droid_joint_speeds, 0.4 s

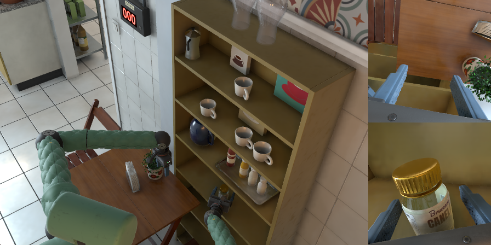R joints 54 -4 -97 55 -44 -36 -65, 898 345 860, 84 51 -17, 52 -86 0, 88. L joints 40 77 -51 110 76 -83 -152, 641 546 1041, 0 0 -100, 5 100 0, 66. Torso joints 876. Camera -52 -541 2543, 45 59 -68, 80 -60 1

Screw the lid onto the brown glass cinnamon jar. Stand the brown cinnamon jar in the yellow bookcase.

[-0.01, 0.14, -0.01, 0.29, 0.09, -0.13, -0.14, 0.20, 0.00, 0.00, 0.00, 0.00, 0.00, 0.00, 0.00, 0.40, 0.000]
